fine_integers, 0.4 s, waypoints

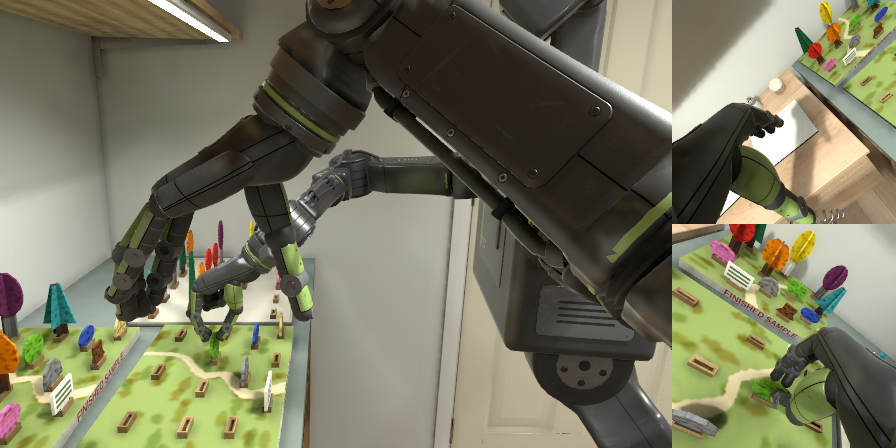R 525 -23 912, 11 7 -99, 98 13 12, 8, tips 14 33 123, 24 56 125, 6 56 125, -10 42 57, -22 41 51. L 359 361 1141, 0 0 -100, -100 0 0, 96, tips 15 12 123, 21 -106 124, 4 -106 125, -13 -107 122, -28 -104 102. Base. Camera 239 682 1282, 12 -96 -24, -99 -13 2
52515,-2301,91178,20296,23340,1914,781,1438,3324,12333,2378,5581,12496,622,5628,12462,-1024,4166,5655,-2182,4144,5114,35923,36054,114060,22204,-22205,-22,9600,1503,1196,12309,2111,-10564,12424,398,-10617,12530,-1255,-10691,12154,-2815,-10436,10223,0,0,0

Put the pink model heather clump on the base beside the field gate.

52280,-6525,95089,20180,23421,1908,2712,1446,2572,12447,2378,6781,12496,605,6735,12559,-1024,4066,6255,-2178,3936,5513,35845,36080,114045,22219,-22207,-21,9600,1501,1196,12309,2112,-10564,12424,398,-10617,12530,-1257,-10692,12153,-2817,-10436,10223,-2,-2,-2
